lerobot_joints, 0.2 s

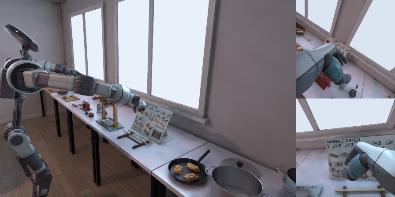R joints 102 65 -112 83 114 -22 27, 800 -419 1030, 10 59 -80, 98 -21 -4, 11, tips 22 36 153, 23 80 154, 9 54 93. L joints 72 97 -65 128 40 -36 126, 616 431 1231, 58 -58 -58, -70 -71 0, 47, tips 21 -24 153, 30 -91 155, 6 -91 154. Torso joints 550. Base. Camera -161 -1717 1577, 62 74 -26, 77 -63 3
{"right_j1.pos": 102.2, "right_j2.pos": 64.8, "right_j3.pos": -111.8, "right_j4.pos": 82.6, "right_j5.pos": 114.0, "right_j6.pos": -22.4, "right_j7.pos": 27.0, "right_grip.pos": 9, "right_thumb_x.pos": 21.7, "right_thumb_y.pos": 36.0, "right_thumb_z.pos": 152.8, "right_index_x.pos": 23.1, "right_index_y.pos": 80.1, "right_index_z.pos": 154.5, "right_middle_x.pos": 8.9, "right_middle_y.pos": 54.2, "right_middle_z.pos": 93.1, "left_j1.pos": 71.8, "left_j2.pos": 96.7, "left_j3.pos": -65.3, "left_j4.pos": 128.5, "left_j5.pos": 40.3, "left_j6.pos": -36.3, "left_j7.pos": 125.6, "left_grip.pos": 39, "left_thumb_x.pos": 21.0, "left_thumb_y.pos": -24.3, "left_thumb_z.pos": 153.0, "left_index_x.pos": 29.7, "left_index_y.pos": -90.9, "left_index_z.pos": 154.6, "left_middle_x.pos": 6.0, "left_middle_y.pos": -91.5, "left_middle_z.pos": 154.4, "t1.pos": 549.6, "forward.pos": 0.0, "left.pos": 0.0, "turn_left.pos": 0.0}

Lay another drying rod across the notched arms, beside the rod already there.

{"right_j1.pos": 94.2, "right_j2.pos": 67.1, "right_j3.pos": -105.5, "right_j4.pos": 79.6, "right_j5.pos": 122.1, "right_j6.pos": -23.2, "right_j7.pos": 13.7, "right_grip.pos": 9, "right_thumb_x.pos": 21.6, "right_thumb_y.pos": 35.3, "right_thumb_z.pos": 152.7, "right_index_x.pos": 22.9, "right_index_y.pos": 79.9, "right_index_z.pos": 154.5, "right_middle_x.pos": 8.9, "right_middle_y.pos": 54.5, "right_middle_z.pos": 92.4, "left_j1.pos": 71.8, "left_j2.pos": 96.7, "left_j3.pos": -65.4, "left_j4.pos": 128.5, "left_j5.pos": 40.3, "left_j6.pos": -36.3, "left_j7.pos": 125.6, "left_grip.pos": 39, "left_thumb_x.pos": 21.0, "left_thumb_y.pos": -24.4, "left_thumb_z.pos": 153.0, "left_index_x.pos": 29.6, "left_index_y.pos": -90.9, "left_index_z.pos": 154.6, "left_middle_x.pos": 6.0, "left_middle_y.pos": -91.4, "left_middle_z.pos": 154.3, "t1.pos": 549.6, "forward.pos": -0.1, "left.pos": 0.1, "turn_left.pos": 0.0}
